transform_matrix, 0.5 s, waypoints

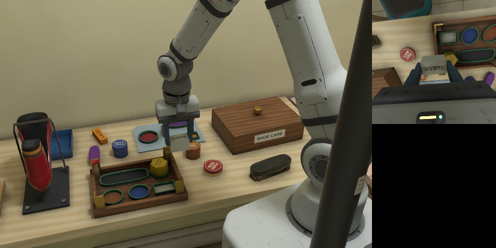R 453 162 146, 1 -1 -100, 23 97 -1, 53. Base. Camera -360 538 769, 75 -37 -54, -46 -89 -2
matrix: -0.973 0.230 0.005 0.453 0.230 0.973 -0.008 0.162 -0.007 -0.006 -1.000 0.146; gripper: 0.053
base: 0.000 0.000 0.000

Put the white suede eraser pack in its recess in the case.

matrix: -0.976 0.216 0.002 0.428 0.216 0.976 0.001 0.224 -0.001 0.002 -1.000 0.082; gripper: 0.052
